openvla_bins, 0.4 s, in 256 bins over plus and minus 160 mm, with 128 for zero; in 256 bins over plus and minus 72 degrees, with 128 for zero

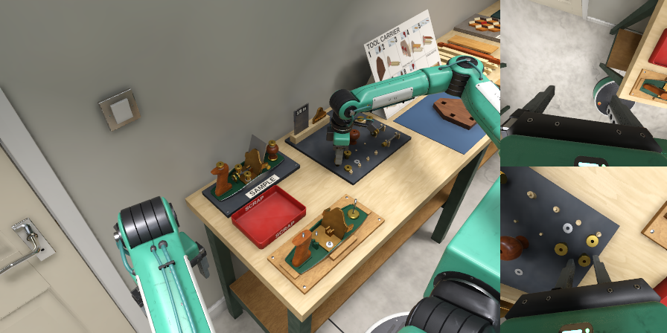R 296 -34 1226, 8 72 69, -17 69 -70, 36. L -134 238 691, 9 72 69, 72 -52 46, 110. Base. Camera 894, -9 -72 -69

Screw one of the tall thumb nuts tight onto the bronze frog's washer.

129 131 131 128 128 128 83 128 128 128 128 128 128 255 128 128 128
